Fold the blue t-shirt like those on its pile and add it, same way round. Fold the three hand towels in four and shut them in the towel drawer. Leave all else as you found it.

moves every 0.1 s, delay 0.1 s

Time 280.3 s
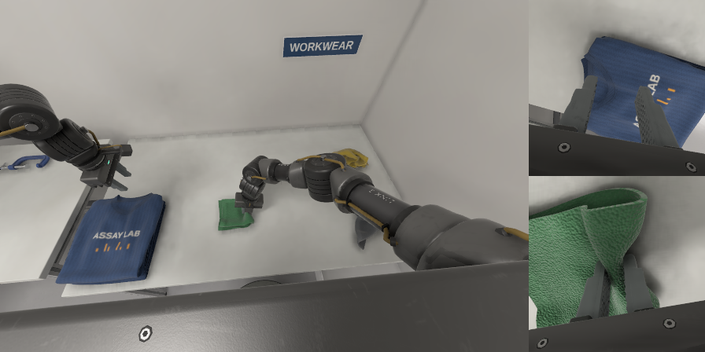C555 R481701341482598498598518504015e540601319 L390631334499599514509514401040e357537282 E495555

R499506499
L500501502
hold
hold
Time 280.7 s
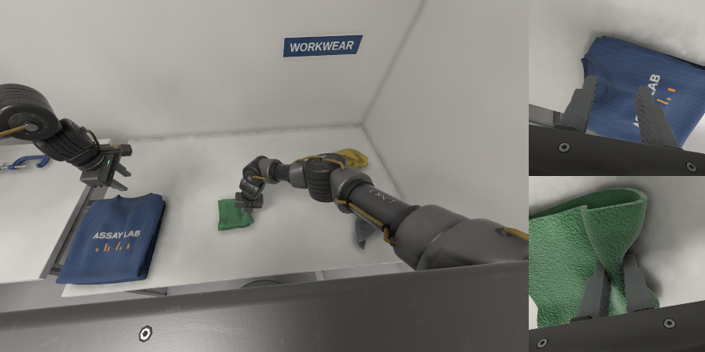C555 R481701341482598499598518504015e540601319 L390631334499599514509514401040e357537282 E495555

hold
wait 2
R499501499
R499497499500500498500
R497492499 L500500501
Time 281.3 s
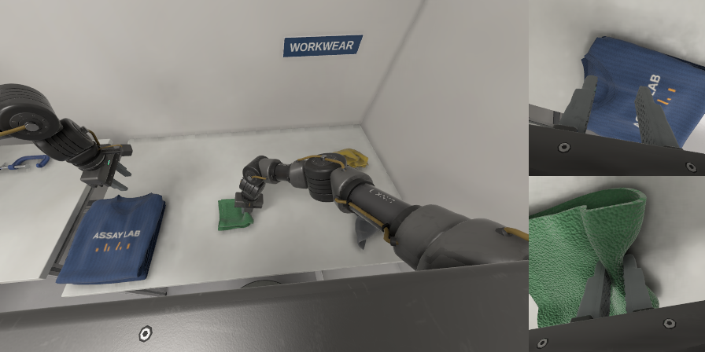C555 R481701341482598499598518504014e540601319 L391631334499599514509514401040e357537282 E495555

R496488499
R496485498500500499500
R497483498
R496481499500500498500
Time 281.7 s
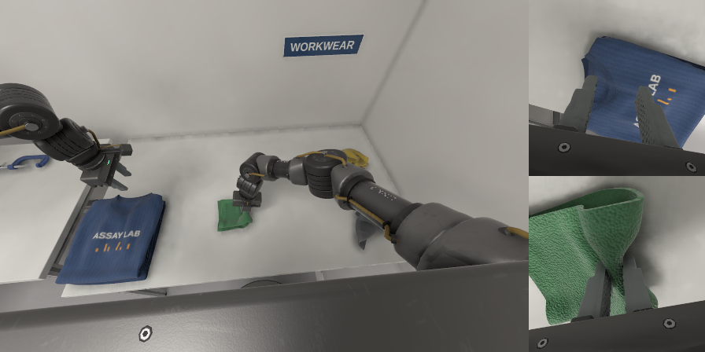C555 R480696340484599499599516504013e541598320 L391631334499599514509514401040e357537281 E495555

R496480500500500497500
R495480499500499496500
R494479498500499497500
R492476497500499497500
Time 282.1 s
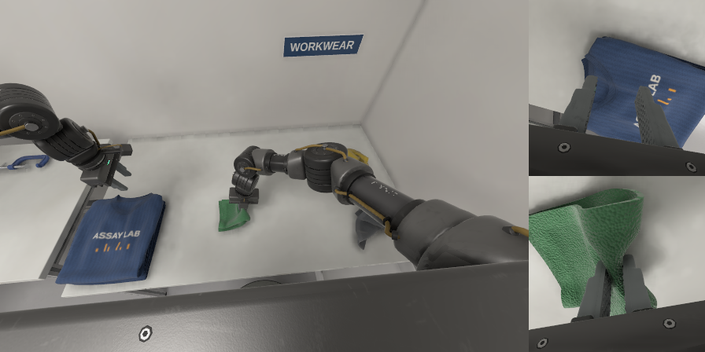C555 R478689340487599499599513505013e539594322 L391631334499599514509514401040e357537281 E495555

R493475497500500497500
R494474497500499496500
R496475497500499496500
R496474497500499496500
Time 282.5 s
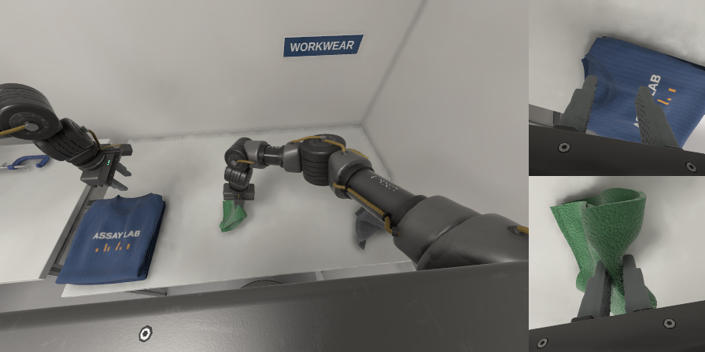C555 R475678339491600499599509506013e535588324 L391631334499599514509514401040e357537281 E495555

R498473496500500497500
R500472496500499497500e495478507
R501472495500499497500e496474508
R502472494500498497500e496469509
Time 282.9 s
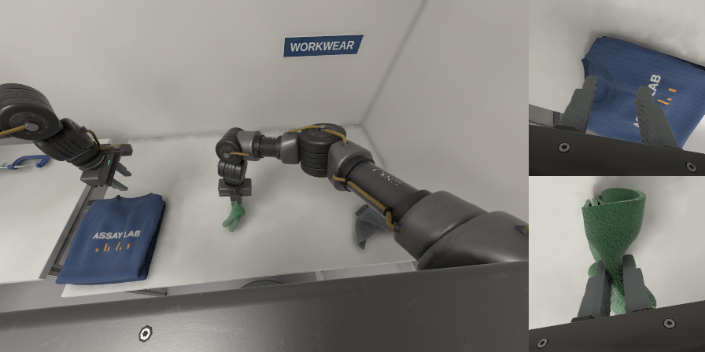C555 R475668337495600500600505506013e534580326 L391631334499599514509514401040e357537281 E495555

R502472491e498470509
R503470490500499498500e499470508
R503469489500499497500e498469506
R504469488500498497500e497466505
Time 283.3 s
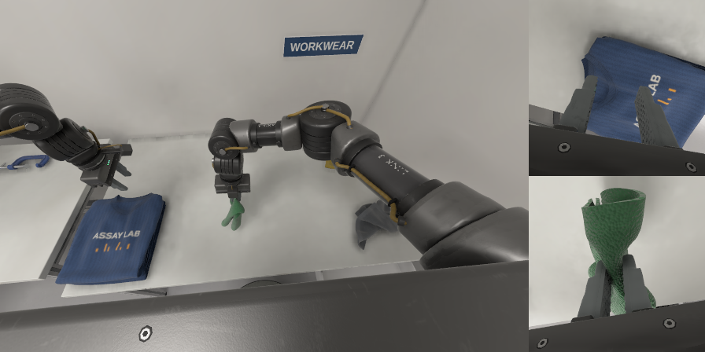C555 R476657334497600500600503508013e534569329 L391631334499599514509514401040e357537281 E495555

R504471488e496463505
R503480491e499473503
hold
R501498499499500499500
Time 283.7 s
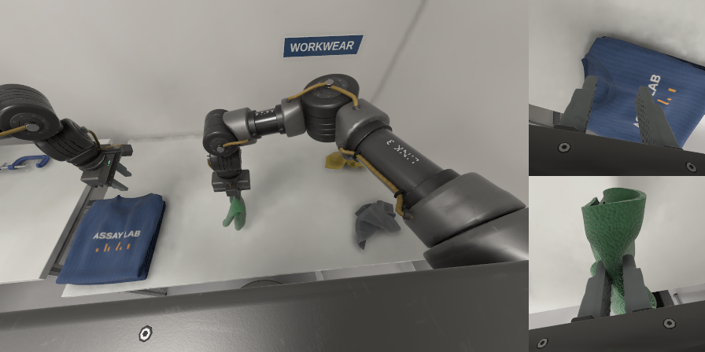C555 R477650331499600500600501509013e534560331 L391631334499599514509514401040e357537282 E495555

hold
hold
hold
hold
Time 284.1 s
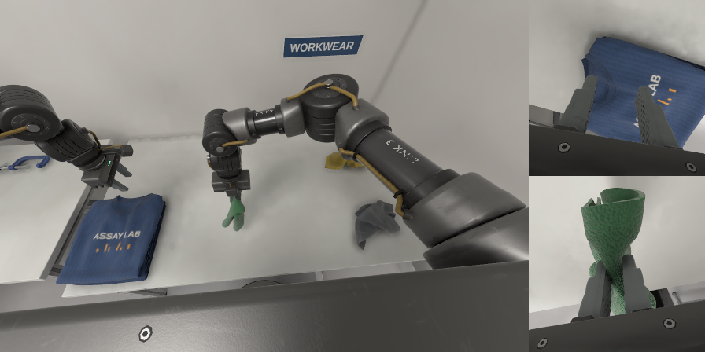C555 R477650330500600499600500509013e533560331 L391631334499599514509514401040e357537281 E495555

hold
hold
hold
hold
